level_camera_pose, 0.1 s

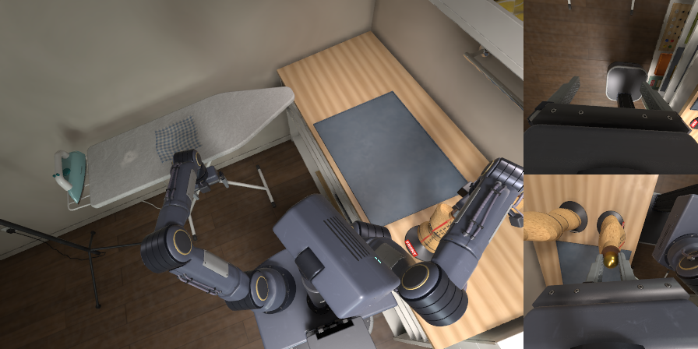R 414 890 289, 0 100 0, -83 0 -55, 26. L -374 959 451, 0 100 0, 94 0 33, 110. Base. Camera 1260, -17 87 46, 98 19 0
R604722322500600500417500445026 L406740363500600500594500533110 B500500500

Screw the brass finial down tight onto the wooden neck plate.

R603723323500600500400500490020
